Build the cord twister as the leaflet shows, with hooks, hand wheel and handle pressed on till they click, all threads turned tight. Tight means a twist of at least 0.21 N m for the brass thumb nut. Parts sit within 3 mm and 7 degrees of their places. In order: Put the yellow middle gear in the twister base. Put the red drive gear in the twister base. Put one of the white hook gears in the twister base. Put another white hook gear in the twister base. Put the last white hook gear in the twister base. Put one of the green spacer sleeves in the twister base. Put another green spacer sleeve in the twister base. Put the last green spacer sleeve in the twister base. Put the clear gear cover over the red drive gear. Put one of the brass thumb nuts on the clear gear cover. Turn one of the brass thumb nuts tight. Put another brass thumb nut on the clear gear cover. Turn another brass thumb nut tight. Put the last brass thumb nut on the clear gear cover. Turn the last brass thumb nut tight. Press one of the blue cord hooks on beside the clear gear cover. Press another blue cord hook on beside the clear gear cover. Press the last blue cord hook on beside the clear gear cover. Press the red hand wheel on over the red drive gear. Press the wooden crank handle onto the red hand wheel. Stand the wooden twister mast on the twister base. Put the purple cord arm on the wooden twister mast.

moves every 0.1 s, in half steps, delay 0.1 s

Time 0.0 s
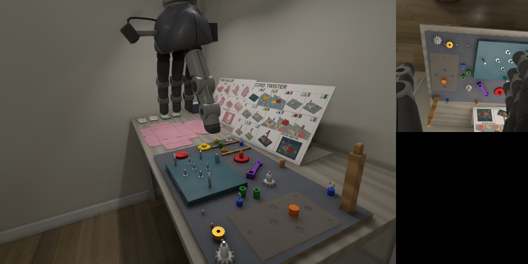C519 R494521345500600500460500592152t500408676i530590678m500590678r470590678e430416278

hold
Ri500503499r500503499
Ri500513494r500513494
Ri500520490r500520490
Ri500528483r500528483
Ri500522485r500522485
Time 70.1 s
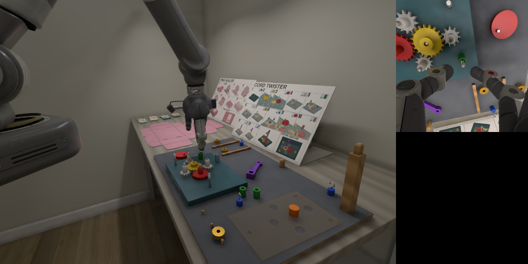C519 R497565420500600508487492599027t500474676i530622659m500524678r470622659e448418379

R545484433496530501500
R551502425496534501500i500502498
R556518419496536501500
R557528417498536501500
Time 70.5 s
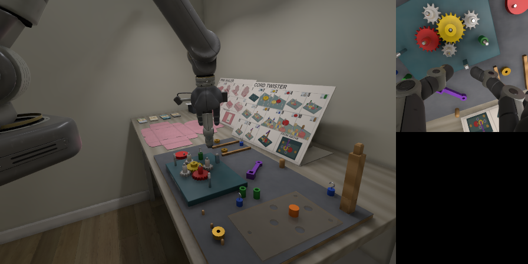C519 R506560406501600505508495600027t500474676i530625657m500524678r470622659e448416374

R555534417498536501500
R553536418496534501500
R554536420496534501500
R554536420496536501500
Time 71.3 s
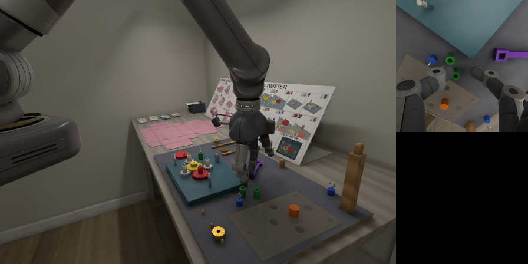C519 R530574372500600501557499582027t500474676i530625657m500524678r470622659e467429368

R513508480500508500500
R504504493
hold
hold
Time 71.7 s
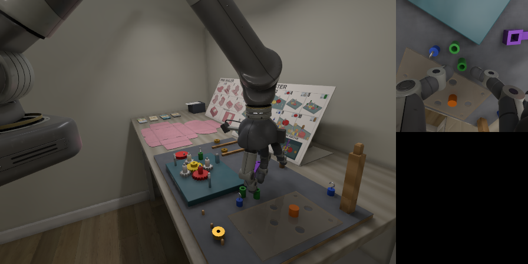C519 R533576367500600501563500577027t500474676i530625657m500524678r470622659e470431367

hold
R500506500
R500516500
R500526500
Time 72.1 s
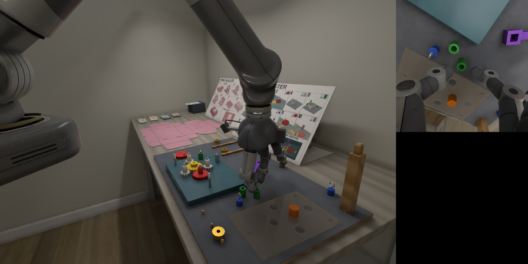C519 R533577367500600500563500578027t500474676i530625657m500524678r470622659e470432367

R502530499498500499500t500504500m500495500r500502498
R500526500t500505500
R501518502500500500500m500495500
Rt500505500m500495500r500503497
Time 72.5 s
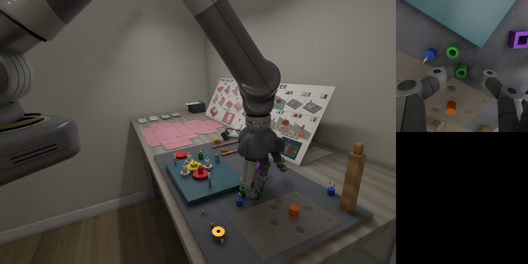C519 R534583367500600499563500577022t500476676i530625657m500521678r470622660e473435368

Rt500505500m500496500
R498500501t500502499i500498501m500496498r500503497
Rt500504498i500493506m500491496r500499500
Rt500504498i500493506r500495504
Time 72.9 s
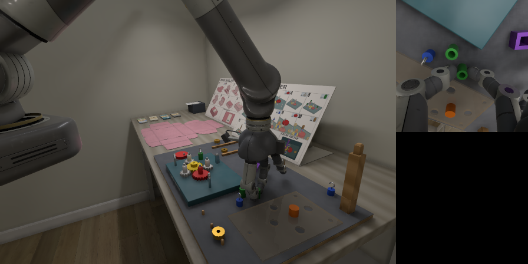C519 R534584367500600500563500577014t500480676i530624657m500518678r470621660e474436368

Rt500505498i500492506r500493506
R500496500i500492506r500494504
R500490500i500492506r500496503
R500480500i500492505r500496503
